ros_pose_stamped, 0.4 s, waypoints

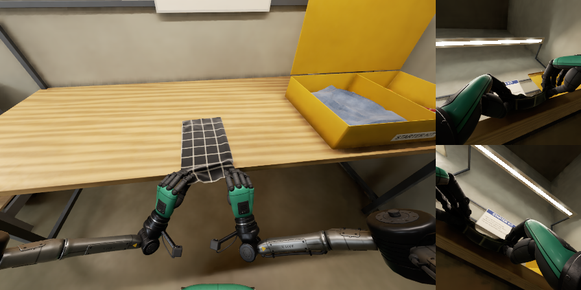R 467 -33 831, 97 24 -8, 8 2 100, 0, tips 16 43 122, 21 55 125, 4 55 123, -12 52 122, -28 54 109. L 452 91 831, 83 -56 -3, -2 2 -100, 0, tips 15 -44 122, 21 -57 125, 4 -55 124, -13 -52 122, -27 -55 109. Base. Head 0 36. Camera 151 0 1279, 72 0 -70, 0 -100 0
right_pose: {position: {x: 0.4665, y: -0.0334, z: 0.8309}, orientation: {x: 0.454, y: 0.579, z: 0.534, w: 0.417}}
right_gripper: {position: 0.0000}
right_thumb: {thumb_x: 0.0159, thumb_y: 0.0426, thumb_z: 0.1218}
right_index: {index_x: 0.0214, index_y: 0.0554, index_z: 0.1245}
right_middle: {middle_x: 0.0037, middle_y: 0.0545, middle_z: 0.1235}
right_ring: {ring_x: -0.0123, ring_y: 0.0525, ring_z: 0.1217}
right_little: {little_x: -0.0279, little_y: 0.0544, little_z: 0.1094}
left_pose: {position: {x: 0.4516, y: 0.0911, z: 0.8309}, orientation: {x: -0.338, y: 0.632, z: -0.615, w: 0.329}}
left_gripper: {position: 0.0000}
left_thumb: {thumb_x: 0.0153, thumb_y: -0.0442, thumb_z: 0.1216}
left_index: {index_x: 0.0209, index_y: -0.0570, index_z: 0.1246}
left_middle: {middle_x: 0.0037, middle_y: -0.0545, middle_z: 0.1239}
left_ring: {ring_x: -0.0126, ring_y: -0.0522, ring_z: 0.1219}
left_little: {little_x: -0.0271, little_y: -0.0545, little_z: 0.1094}
base: {forward: 0.0000, left: 0.0000, turn_left: 0.000}
head: {pan: 0.000, tilt: 0.626}

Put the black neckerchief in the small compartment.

right_pose: {position: {x: 0.4970, y: -0.0314, z: 0.8794}, orientation: {x: 0.452, y: 0.575, z: 0.540, w: 0.417}}
right_thumb: {thumb_x: 0.0177, thumb_y: 0.0556, thumb_z: 0.1159}
right_index: {index_x: 0.0204, index_y: 0.0454, index_z: 0.1215}
right_middle: {middle_x: 0.0039, middle_y: 0.0534, middle_z: 0.1230}
right_little: {little_x: -0.0279, little_y: 0.0534, little_z: 0.1094}
left_pose: {position: {x: 0.4845, y: 0.0953, z: 0.8782}, orientation: {x: -0.353, y: 0.658, z: -0.584, w: 0.316}}
left_thumb: {thumb_x: 0.0175, thumb_y: -0.0572, thumb_z: 0.1157}
left_index: {index_x: 0.0203, index_y: -0.0478, index_z: 0.1213}
left_middle: {middle_x: 0.0041, middle_y: -0.0529, middle_z: 0.1230}
left_little: {little_x: -0.0272, little_y: -0.0545, little_z: 0.1094}
base: {forward: 0.0000, left: -0.0002, turn_left: 0.001}
